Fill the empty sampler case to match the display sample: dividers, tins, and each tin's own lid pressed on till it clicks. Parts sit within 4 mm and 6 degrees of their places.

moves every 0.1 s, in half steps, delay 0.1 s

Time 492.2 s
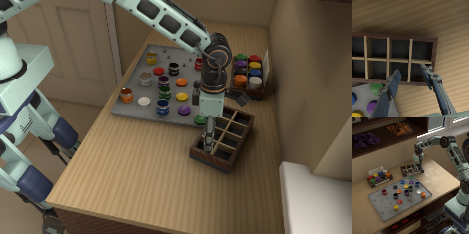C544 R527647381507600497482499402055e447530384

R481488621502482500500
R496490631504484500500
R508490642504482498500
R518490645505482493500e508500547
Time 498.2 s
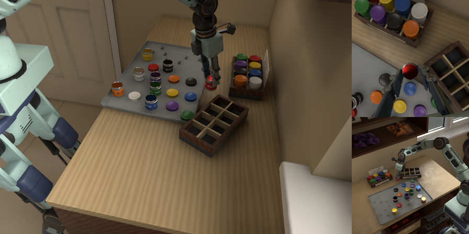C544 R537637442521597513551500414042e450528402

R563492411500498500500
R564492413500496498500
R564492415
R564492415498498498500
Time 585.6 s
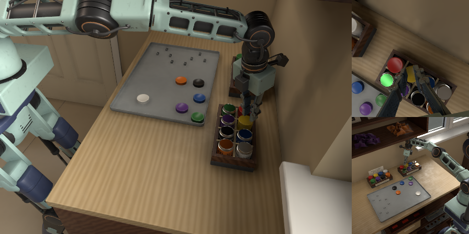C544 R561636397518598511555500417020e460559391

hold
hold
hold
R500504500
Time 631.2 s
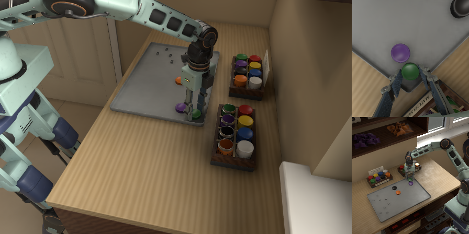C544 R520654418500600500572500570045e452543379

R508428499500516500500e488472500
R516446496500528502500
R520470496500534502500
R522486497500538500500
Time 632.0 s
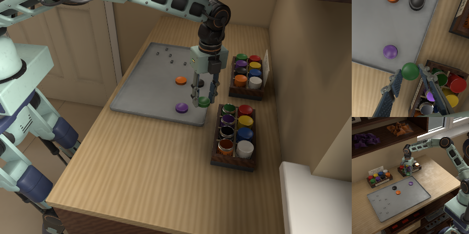C544 R527639416500600500593500536045e451538383

R522496495500538500500
R520496496500538498500
R522496495500538498500
R522494497500538500500
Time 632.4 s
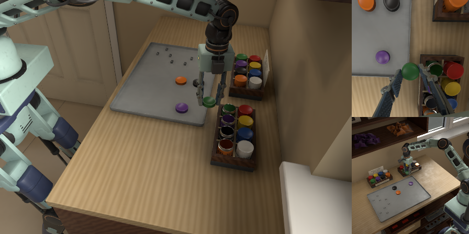C544 R532638415500600500600500505045e453540386

R522494495500538500500
R522494495500538500500
R522494495500538498500
R522496495500538498500
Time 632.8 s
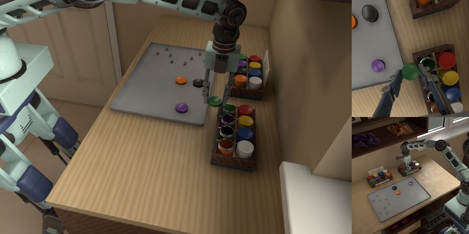C544 R537637414500600500597500476045e455542390

R520496496500536500500
R520494496500536500500
R522494497500538500500
R522496495500538500500
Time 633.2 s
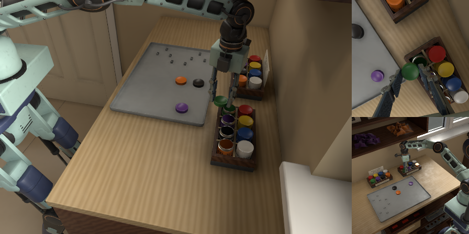C544 R541636413500600500588500453045e457545394

R522496495500536498500
R522496495500538498500
R522496497500538500500
R520498498500534500500
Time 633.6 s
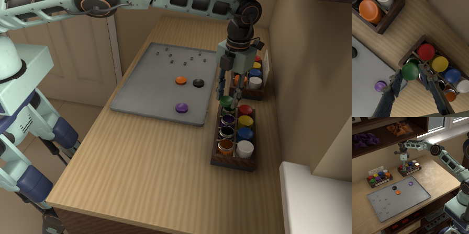C544 R545635412500600500571500430045e459550398

R514510496500526500500
R510520497500516498500
R504518500
R502506500500502500500
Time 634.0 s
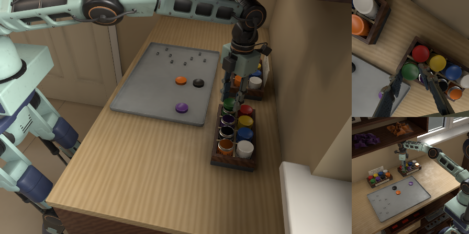C544 R548637412500600500556500417045e461556402

hold
hold
R498502498
R496504499
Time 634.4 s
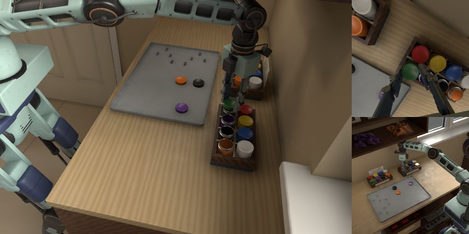C544 R549637412500600500555500417045e462557402

R498506498
R500508498
R500510498
R500510500
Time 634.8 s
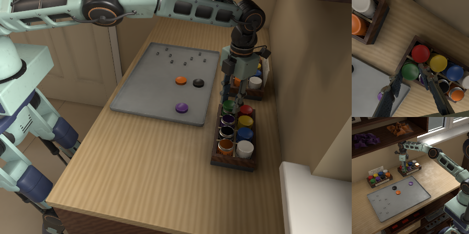C544 R548639411500600500556500417045e461557401

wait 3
R500500500500500500510
R500500500500500500507
hold
hold
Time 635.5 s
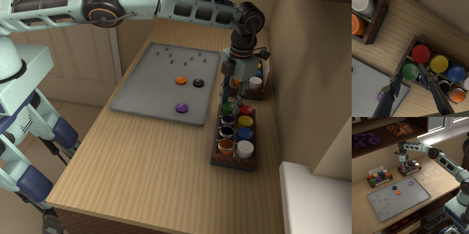C544 R548640411500600500556500417045e462557401

hold
hold
R500496500
R500482500502500498500
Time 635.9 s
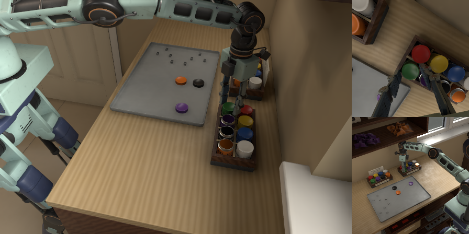C544 R548640411500600500556500417052e462557401

R500470500505500493468e491466473
R508478503508500487500e485462460
R513492506510500485500e483466460
R511500507509500489500e489478475
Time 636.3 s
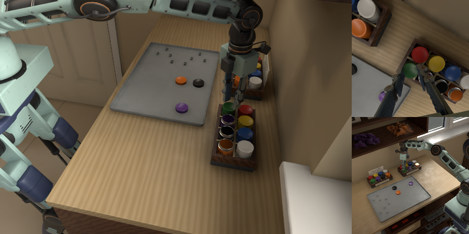C544 R549636412507600504556499417028e459551396

hold
hold
R500500500500500500480
hold
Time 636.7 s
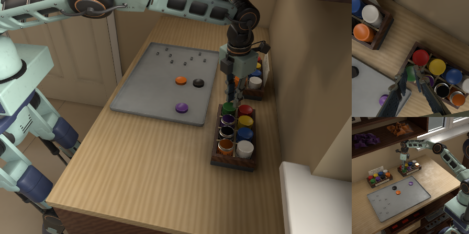C544 R550636413510599507555500417020e458549393

hold
hold
R500502500
R500508500
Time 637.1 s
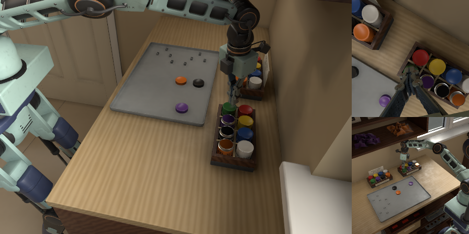C544 R550636413510599507555500417000e458548393

R500514500
R500516500
R500512500
R500506500
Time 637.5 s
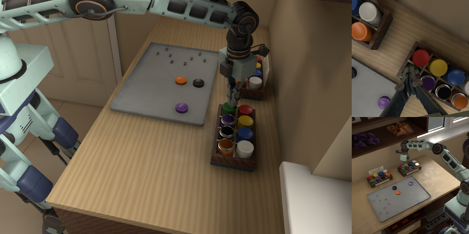C544 R550638413510599507555500417000e458550393

R500506500
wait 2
R500514500
R500522500
R500528500
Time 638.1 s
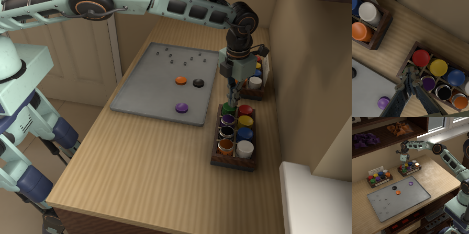C544 R550638413511599507555500417000e458550393

R500534500
R500534500
hold
hold
R498502500
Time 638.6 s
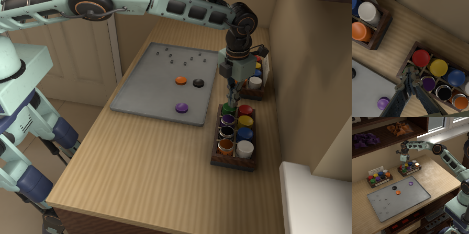C544 R550639412511599506555499417000e459550393

R494474503500500502540
R469456510499500504540
R438454518499500504540
R416482525497500504540
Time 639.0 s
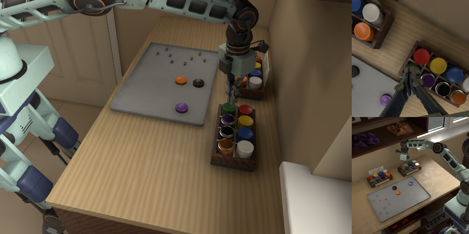C544 R548634414509599506555500417004e457545393

R405510530495498507540e462432485
R401522533495498509529
R401524533497500510500
R403528530497500508500
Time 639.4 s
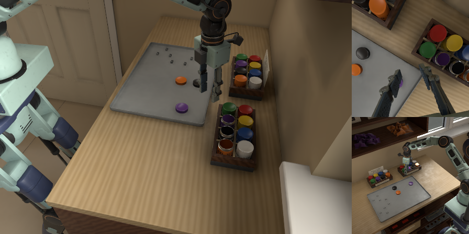C544 R528634420506600503556499417057e448529390

R413534529497498508500
R440542520497498506500
R471546510499500504500
R490532503
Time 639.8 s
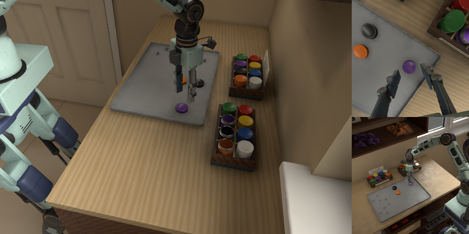C544 R510641425501600500557499418058e444522392

hold
hold
hold
R502530498
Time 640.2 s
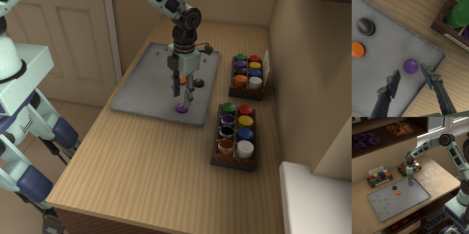C544 R509645426500600500556500417058e445524392

R504556498
R504548500
R502520500500500500460
R500506498500500500460
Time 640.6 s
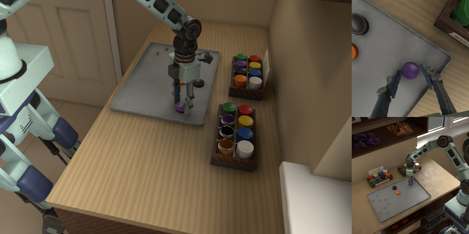C544 R510653425500600500556500417058e448528393

R500504500500500500460
R500502500500500498460
R500502500500500498490
R500502500500500500490
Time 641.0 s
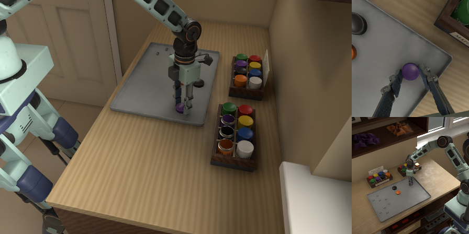C544 R510654425500600500556500417045e449529393

R500502500500500502490
hold
hold
hold
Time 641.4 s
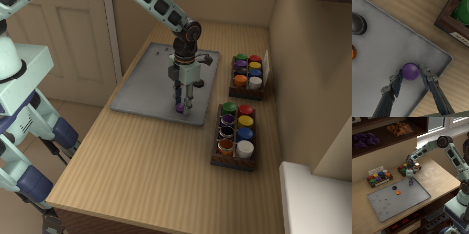C544 R510654425500600500556500417045e449529393

R502468500e489486491
R509438493e480474486
R533430474e488486483
R561444454e502510482
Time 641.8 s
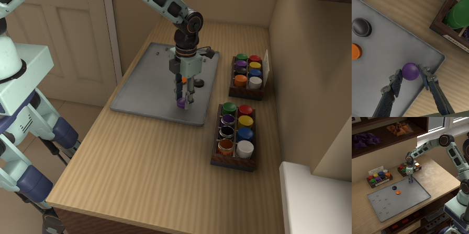C544 R511645424500600500556500417045e447526392

R579458440e516534484
R587468437e525546489
R589472434500502498500e530554494
R589474434e533562504
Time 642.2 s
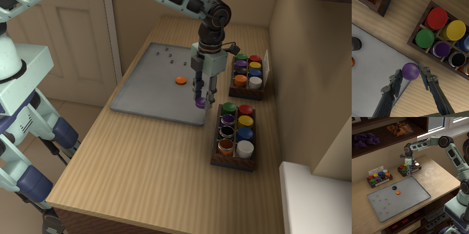C544 R526637413499600501556501417045e449532388

R583484439e538574513
R574496448e539584523
R546516468
R519528488
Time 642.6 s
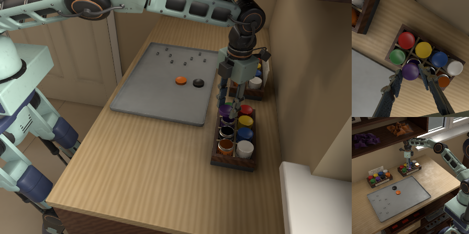C544 R545634399499600501556501417045e457548391

R504520498
R502506500
hold
hold
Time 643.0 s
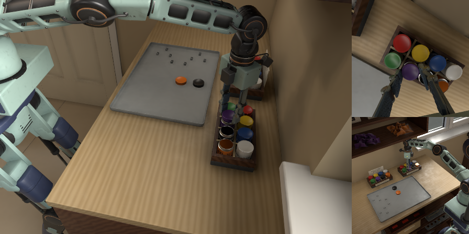C544 R546637398500600500556500417045e459553392

R498506500
R498510500
R500512500
R500510500
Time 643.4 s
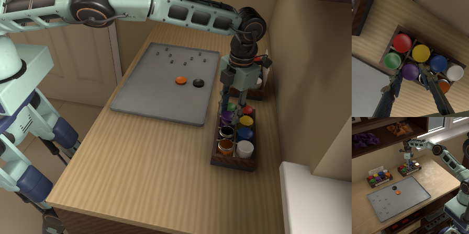C544 R546639398500600500556500417045e459553391

R500506500
hold
hold
R500500500500500500510
R500500500500500500507
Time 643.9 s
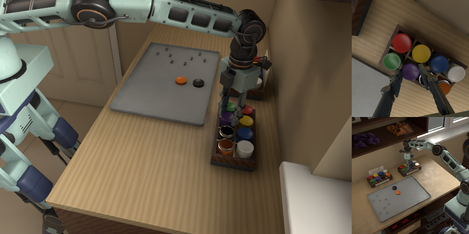C544 R546640398500600500556500417045e459554391

hold
hold
R500498500
R500484500502500498500
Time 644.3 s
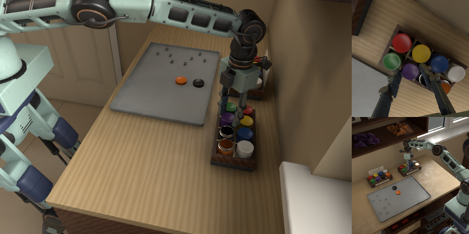C544 R546640398500600500556500417053e459554391

R502472500503500494468
R506476503508500487500
R511492507510500485500
R509500505509500489500
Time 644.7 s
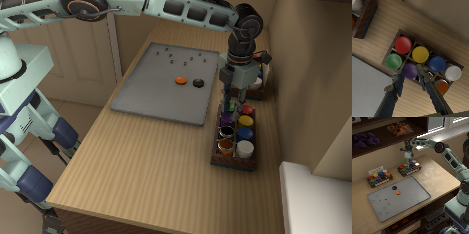C544 R547635399507600504556500417028e457548388

hold
R500500500
R500500500500500500480
hold
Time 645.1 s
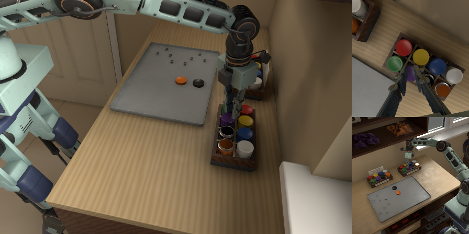C544 R547636399510599507556500417021e455546385

R500500500
hold
hold
hold
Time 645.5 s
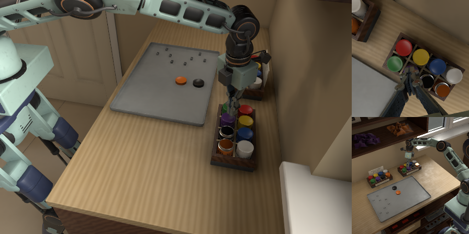C544 R547636399510599507556500417000e455546385

R500502500
R500508500
R500514500
R500514500
R500512500
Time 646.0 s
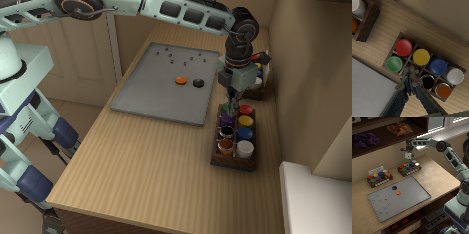C544 R547637399510599507556500417000e455546385

R500508500
hold
hold
R500514500
R500520500
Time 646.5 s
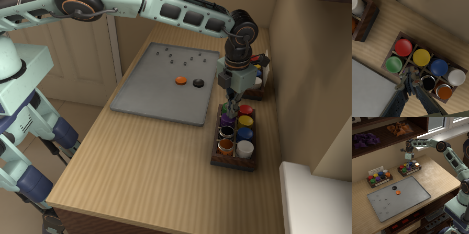C544 R547638400511599507556500417000e455547385

R500528500
R500534500
R500534500
hold
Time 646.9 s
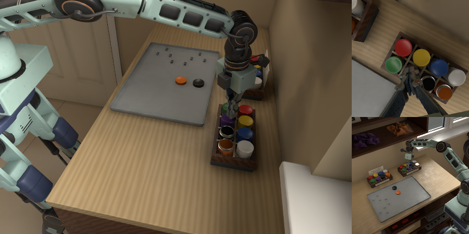C544 R548639400511599507555499417000e456548386

hold
R498502500
R497474504500500502540
R490460532500500502540
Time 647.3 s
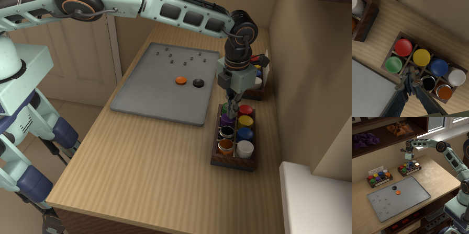C544 R547638400511599507556500417000e456547386

R480464563498500502540
R473490586497502504540e498474531
R470508597497502504535
R470516599499500504500
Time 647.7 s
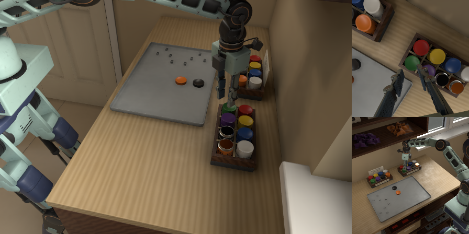C544 R543633414508600505555499416045e454541390

R468516601499500504500
R468516601497502506500
R468514597
R468516599499500504500
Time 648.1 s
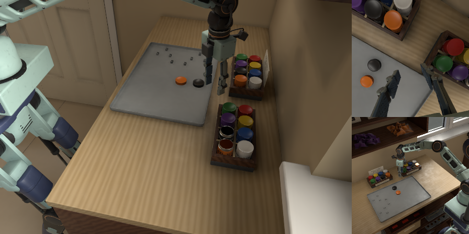C544 R536636435505600502554499416059e455538400

R468516599499500504500
R468518599497502506500
R471518592
R478526569498500502500e507522537
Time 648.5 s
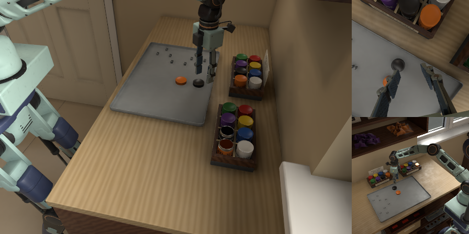C544 R530640454502600501554500416059e456539413

R487534540
R496524515500500502500
hold
hold
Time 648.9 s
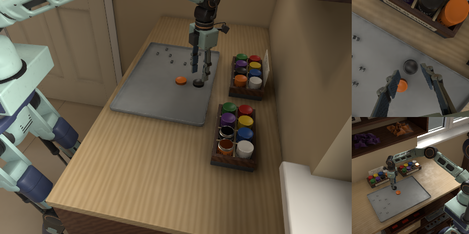C544 R527645464500600499553500415059e458544419

R500500500
R500506500
R502530498
R501554496
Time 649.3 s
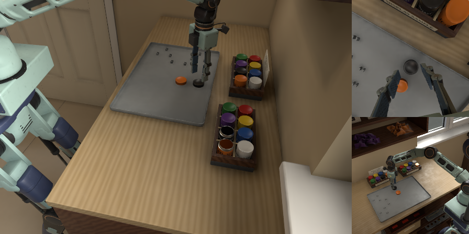C544 R527646464500600500554500416059e458544419

R500546498
R500520500500500500460
R500506500500500498460
R500504500500500498460
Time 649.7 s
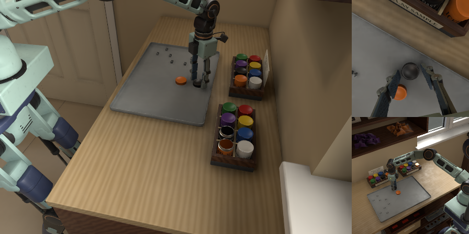C544 R527654464500600500553500416055e459548420

R500502500500500500460
R500500500500500500490
R500500500502500500490
R500500500500500500490
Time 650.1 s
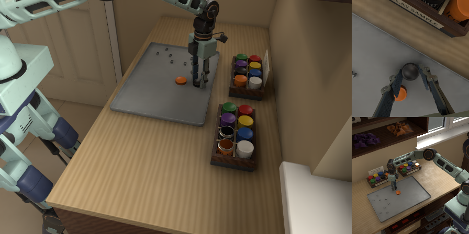C544 R527654464500600500554499416045e459548420

hold
hold
hold
R500468498
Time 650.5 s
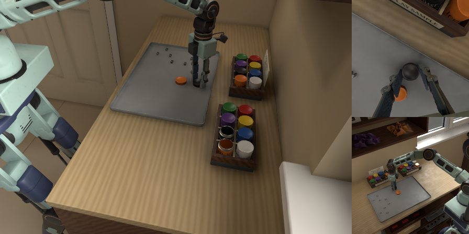C544 R527654464500600500554499416045e459548420

R501436492
R508426465
R514440434
R519462409
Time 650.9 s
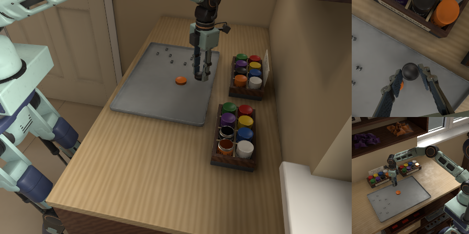C544 R528642459501600499554499416045e457542417

R521478395
R523486392500498502500
R524486388e496502438
R522488390e495504444
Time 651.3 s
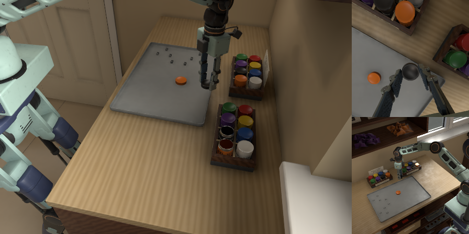C544 R533637436500600500554500416045e456538406

R522488390e495508448
R523486392
R523486392500498500500
R522488390
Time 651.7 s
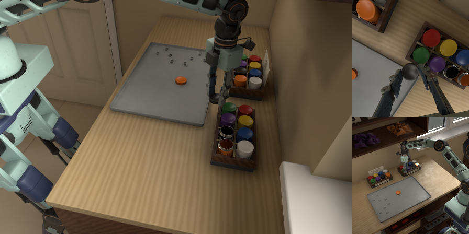C544 R537634413500600500555500416045e455540394

R523490392
R522498401
R519510413
R511522446
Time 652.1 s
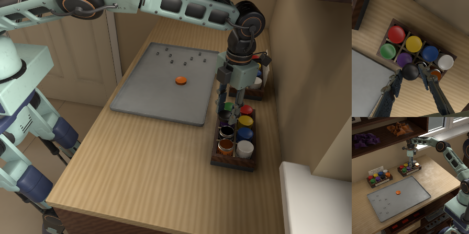C544 R542633390500600501555501417045e456546386

R505528475
R501520496
hold
hold
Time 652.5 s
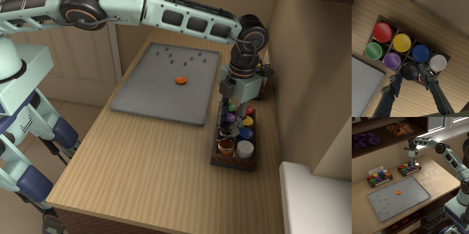C544 R543638385500600500555500417045e457551385

hold
R500504500
R500510500
R500512500
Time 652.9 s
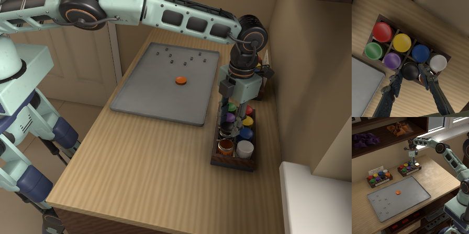C544 R543638385500600500555500417045e457551385

R500510500
hold
R500502500
hold
